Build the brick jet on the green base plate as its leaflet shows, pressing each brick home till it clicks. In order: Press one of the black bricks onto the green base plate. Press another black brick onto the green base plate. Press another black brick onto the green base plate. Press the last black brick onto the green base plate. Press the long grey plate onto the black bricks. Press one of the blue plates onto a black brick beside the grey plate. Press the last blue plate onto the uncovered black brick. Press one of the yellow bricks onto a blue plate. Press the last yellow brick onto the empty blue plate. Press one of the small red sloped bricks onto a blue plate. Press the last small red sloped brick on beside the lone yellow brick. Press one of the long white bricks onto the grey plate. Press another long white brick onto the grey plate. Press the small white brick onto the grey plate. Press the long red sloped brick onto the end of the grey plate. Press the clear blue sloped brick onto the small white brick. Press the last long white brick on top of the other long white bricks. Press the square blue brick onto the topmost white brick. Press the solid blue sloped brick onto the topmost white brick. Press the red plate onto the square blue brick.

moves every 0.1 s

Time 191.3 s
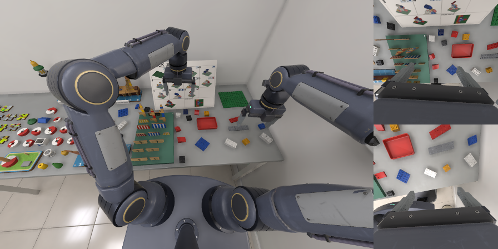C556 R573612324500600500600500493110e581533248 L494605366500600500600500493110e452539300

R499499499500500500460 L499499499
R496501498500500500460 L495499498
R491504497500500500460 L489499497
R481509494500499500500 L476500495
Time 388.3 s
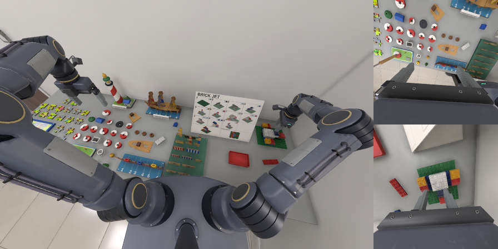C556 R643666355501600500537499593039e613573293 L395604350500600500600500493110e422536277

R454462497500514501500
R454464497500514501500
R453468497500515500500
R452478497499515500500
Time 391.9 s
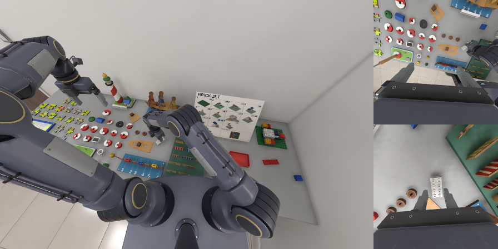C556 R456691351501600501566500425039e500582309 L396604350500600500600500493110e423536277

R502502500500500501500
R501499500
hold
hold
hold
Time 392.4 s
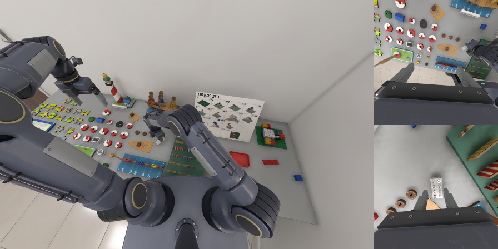C556 R456691351500600501566500425039e501583309 L396604350500600500600500493110e423536277

hold
R502499499
hold
R502499499
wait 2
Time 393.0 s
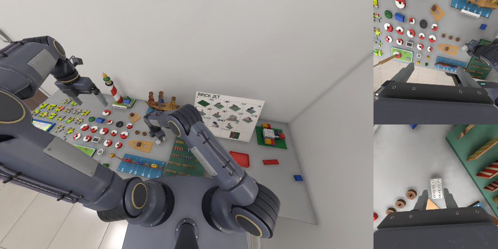C556 R456691351500600501566500425039e501582309 L396605350500600500600500493110e423536277

R501502498
R501507498
R501512497
R501515498
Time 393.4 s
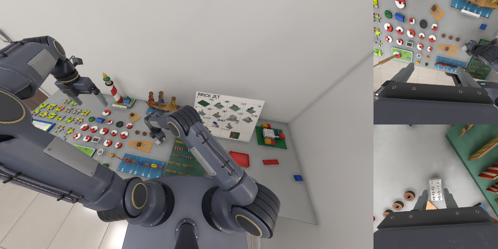C556 R456694351500600500566500425039e500584309 L396604350500600500600500493110e423536277

R501513498
R501508499500500500460
R501504499
hold
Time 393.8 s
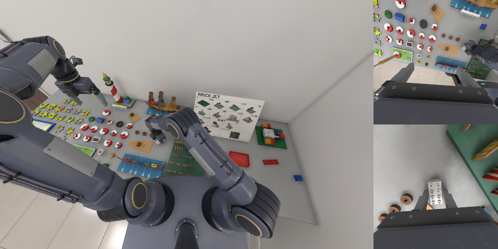C556 R456698350500600500566500425031e499587310 L396604350500600500600500493110e423536277

R501500500
R501499500
hold
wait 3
R501492499
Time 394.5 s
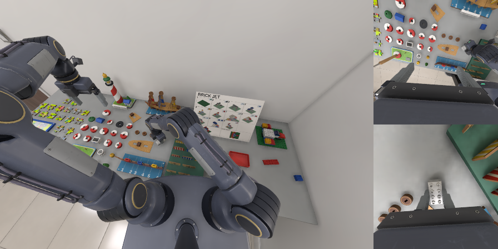C556 R456698351500600500566500425030e499587310 L396605350500600500600500493110e423536277

R502483499
R509470499500501500500e512477499
R517460499500502500500
R525453501500503500500
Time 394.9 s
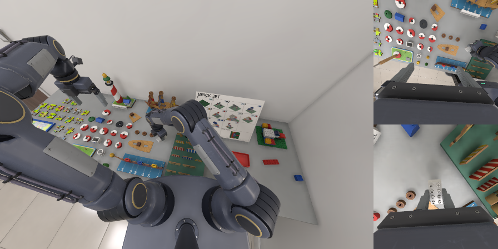C556 R461684351500600501565501424030e504577309 L396604350500600500600500493110e423536277

R530451501500504500500
R534452500500505500500
R537454500500506500500
R543461501500506500500
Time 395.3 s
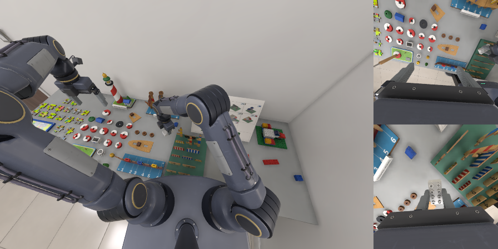C556 R475665351499600501559501419030e516560305 L396604350500600500600500493110e423536277

R549468502499507500500
R554478502499507499500
R556486502500508499500
R557490502500508500500
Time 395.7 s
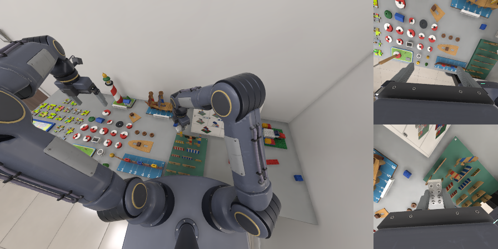C556 R498657352500600501550501413030e530549301 L396604350500600500600500493110e423536277

R558491503500508500500
R560491503500508500500
R558493502500508500500
R560493502500508500500
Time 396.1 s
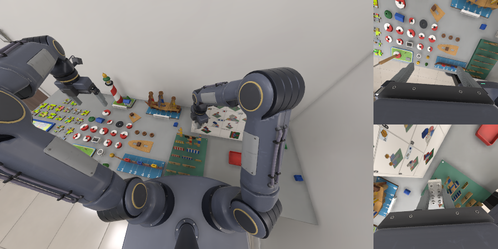C556 R522653353499600501539501408030e544544298 L395604350500600500600500493110e422536277

R560494502500508499500
R560494503500509499500
R559494502500509500500
R559494502500508500500
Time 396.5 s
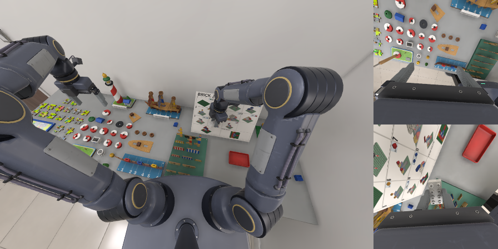C556 R546651354499600501528501404030e556541295 L395604350500600500600500493110e422536277

R559494502500508500500
R560494503500508500500e528501497
R559494503500508500500
R559494503500508499500
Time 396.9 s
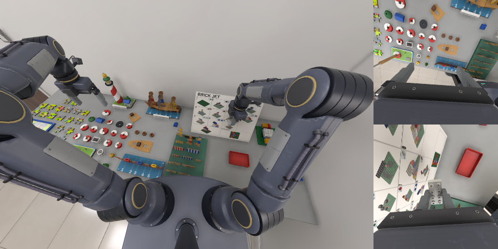C556 R571649355499600500516501401030e567541293 L395604350500600500600500493110e422536277

R558494502500508499500
R557495502500508500500
R558495502500508500500
R559494502500508500500
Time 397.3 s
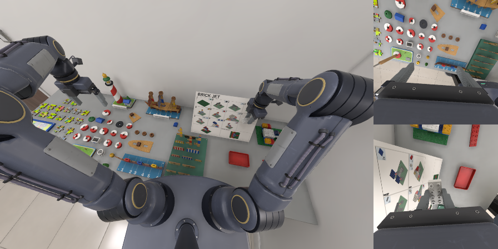C556 R596647356500600500505500400030e575544294 L395604350500600500600500493110e422536277

R559494502501508500500
R558495503501508500500
R556497503500508499500
R550500502500507499500
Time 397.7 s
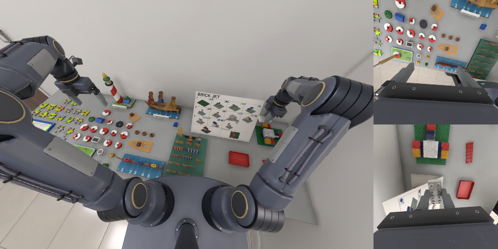C556 R620645357500600500493500400030e583549296 L395604350500600500600500493110e422536277

R541506501500506500500
R536517501500505500500
R534529501500505500500
R534540502501505500500
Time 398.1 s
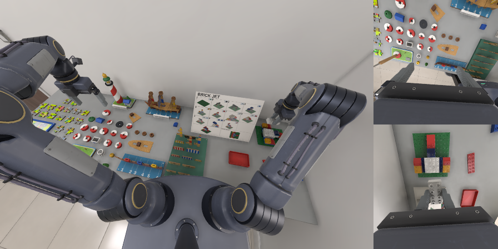C556 R635654358499600500485500401030e591558302 L395604350500600500600500493110e422536277

R534544502501505499500
R528542501500504499500
R520537501
R512534500501501500500
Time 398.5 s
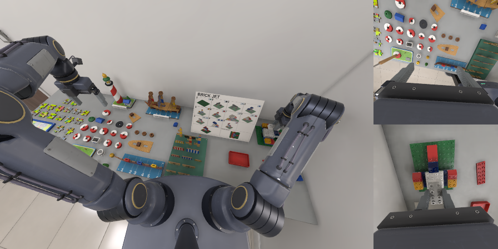C556 R645672358500600500481500402030e599572308 L395604350500600500600500493110e422536277

R507530499501501500500
R503524499
R500517500
R499509500
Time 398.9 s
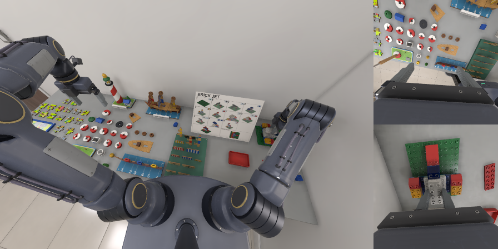C556 R647681358500600501480501402030e601579310 L395604350500600500600500493110e422536277

hold
R500499499
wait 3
R499499499
R498499499
hold
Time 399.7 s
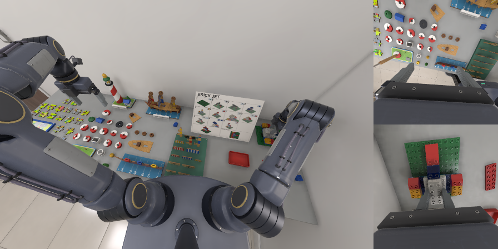C556 R646682358500600501480501402030e601580310 L395604350500600500600500493110e422536277

hold
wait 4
R501501499
R502503500
R502504500
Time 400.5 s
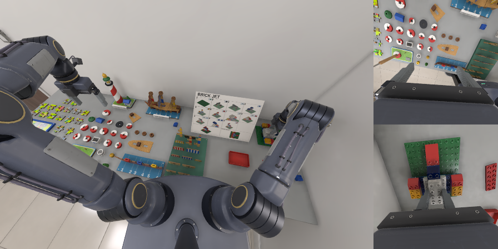C556 R647682358500600501480501402030e602580310 L395604350500600500600500493110e422536277

R501504499
R500504499
R500503499
R500503499
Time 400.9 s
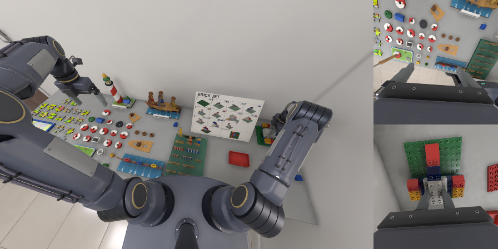C556 R647684359500600501480501402030e602582311 L395604350500600500600500493110e422536277

R500504499
R499507498
R499512498
R498515497
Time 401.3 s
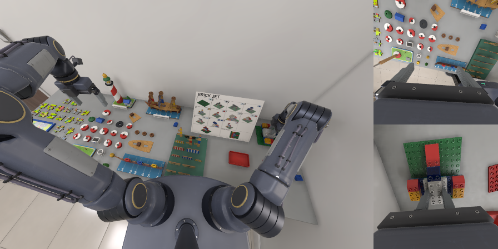C556 R648685359500600501480501402030e603582312 L395604351500600500600500493110e422536278

R498517497
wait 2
R498515497499500501500
hold
R498514497
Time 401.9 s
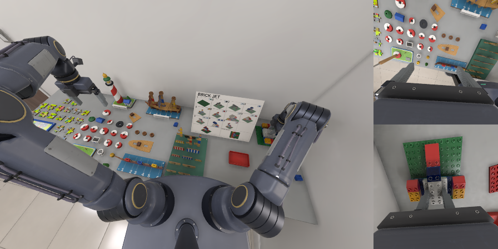C556 R648685359501600501480501402030e603583312 L396605351500600500600500493110e423536278

R499508498
R499501498499500501510
R499499499499500501509
hold
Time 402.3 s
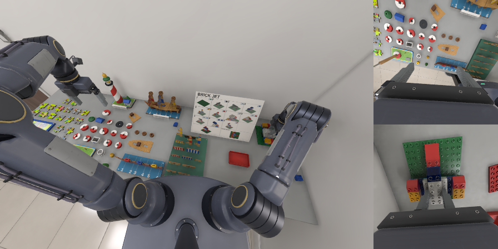C556 R647685359500600501480501402030e602582311 L395604351500600500600500493110e422536277

hold
hold
hold
R500498498
R500493498
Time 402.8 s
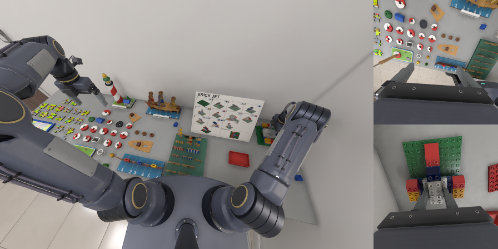C556 R647685358500600500480500402039e602582311 L395604350500600500600500493110e422536277

R501486497
R503482488500499499500
R507482475500499498506
R512489459500498497500
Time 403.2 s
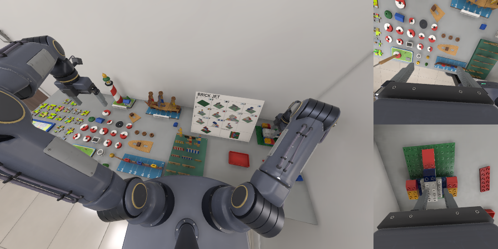C556 R648679353501600500481500402039e602576308 L395604350500600500600500493110e422536277

R515499449499497497500
R517505442499497496500
R517506443499497496500
R517506443500497496500
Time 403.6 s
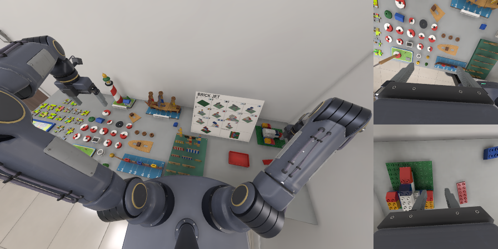C556 R655680331506600499485500401045e605567298 L395604350500600500600500493110e422536277

R517506445500496496500
R517506443499496496500
R517506443499497496500
R516505445500497496500
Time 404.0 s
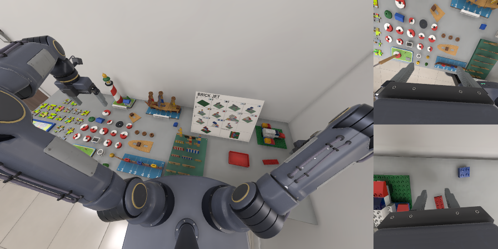C556 R662683308512599499490501401045e610563288 L395604350500600500600500493110e422536277

R516506445500497496500
R514508453500498497500
R511510462499498498500
R507512477
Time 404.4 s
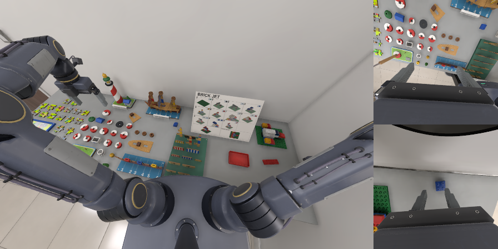C556 R667686288517599500494501400045e615563278 L395604351500600500600500493110e422536278

R502514491
R500510498500500499500
hold
hold
